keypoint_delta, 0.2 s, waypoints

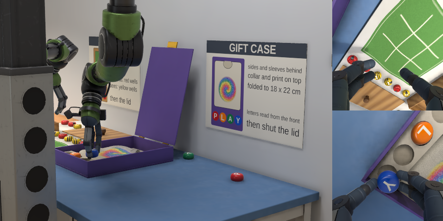R -228 380 1588, 0 100 7, 11 -7 99, 31, tips 0 -25 145, 12 24 147, -12 24 146. L -420 298 1902, 2 99 12, -95 -2 30, 43, tips 0 30 145, 12 -30 147, -12 -29 147. Base. Camera 454, 0 16 99, 100 0 0

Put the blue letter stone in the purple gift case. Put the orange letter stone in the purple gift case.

R498509504502499511498503481t500513497i500488496m500489497 L500500500t500500500i500500500m500500500 B500500500
